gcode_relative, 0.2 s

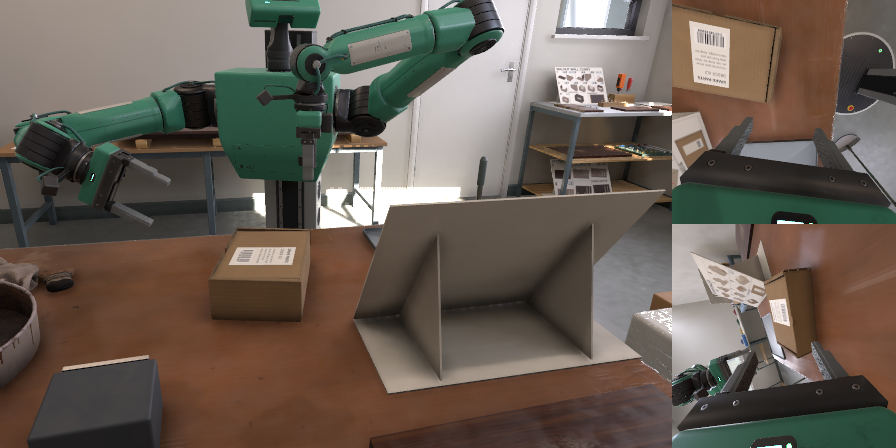R 640 -115 951, -8 88 -46, 4 -46 -89, 80. L 475 150 983, 1 0 -100, -100 -9 -1, 88. Base. Camera 1449 303 1246, -93 -9 -37, -11 99 2

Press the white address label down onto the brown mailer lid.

M2
